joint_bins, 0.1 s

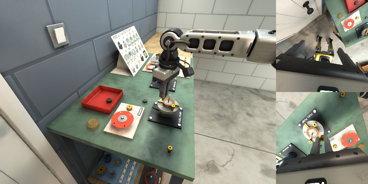R joints 107 59 -107 98 -82 87 -165, 454 -309 148, 0 0 -100, -38 92 0, 15. L joints 156 22 -124 77 -33 104 -136, 380 136 458, 0 0 -100, 0 -100 0, 110. Torso joints 432. Base. Head -25 36. Camera 119 -37 460, 73 -34 -59, -42 -91 0

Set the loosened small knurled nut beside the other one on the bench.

132 131 130 134 130 133 163 21 128 128 128 128 128 128 128 255 128 128 128 128 128 128
